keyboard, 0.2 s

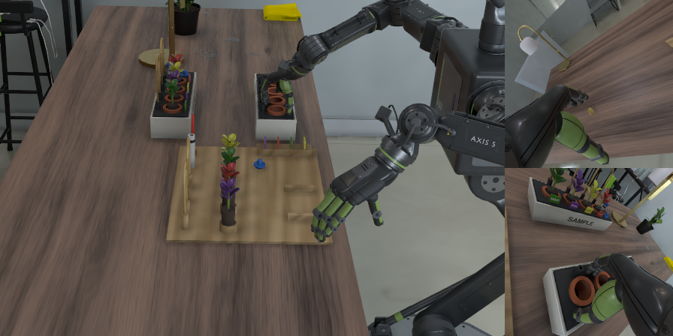R 99 921 2020, -1 100 0, -72 -1 70, 70, tips 15 5 125, 24 88 126, 6 92 125, -10 41 63, -22 40 57. L 192 749 1144, 0 100 0, 96 0 28, 96, tips 15 12 123, 21 -106 124, 4 -106 125, -13 -107 122, -28 -104 102. Base. Camera 1008, 1 49 87, 100 -3 0

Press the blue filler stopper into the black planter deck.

R> r10 x3 middle 0 -4 0 ring 0 0 1 little 1 0 2
